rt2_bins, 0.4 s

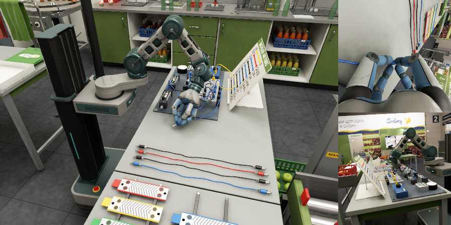R 467 -160 894, -34 -68 -65, -83 -9 54, 14, tips 0 -19 156, 13 0 154, 0 14 154, -18 0 155. Base. Camera 572 -1043 1584, -14 80 -59, 99 17 -1

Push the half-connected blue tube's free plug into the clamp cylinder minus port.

0 127 120 129 128 128 128 238 128 128 128 128 128 128 128 128 128 128 128 128 128 128 128
